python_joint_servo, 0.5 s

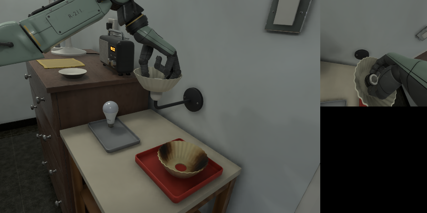R joints -8 30 90 -15 -86 23, 748 57 244, 0 0 -100, 95 -32 0, 37, tips 15 28 148, 32 83 150, 8 85 149, -14 52 67. Torso joints 734. Camera 474 -481 421, 44 80 -40, 89 -44 9
arm.servo_j([-0.138, 0.525, 1.570, -0.269, -1.504, 0.397])
arm.gripper.move(0.037)
arm.move_thumb(0.015, 0.028, 0.148)
arm.move_index(0.032, 0.083, 0.150)
arm.move_middle(0.008, 0.085, 0.149)
arm.move_ring(-0.014, 0.052, 0.067)
torso.move(0.734)

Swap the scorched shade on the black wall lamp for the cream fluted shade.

arm.servo_j([-0.173, 0.546, 1.531, -0.380, -1.546, 0.578])
arm.gripper.move(0.022)
arm.move_thumb(0.029, 0.054, 0.141)
arm.move_index(0.029, 0.073, 0.147)
arm.move_middle(0.008, 0.073, 0.145)
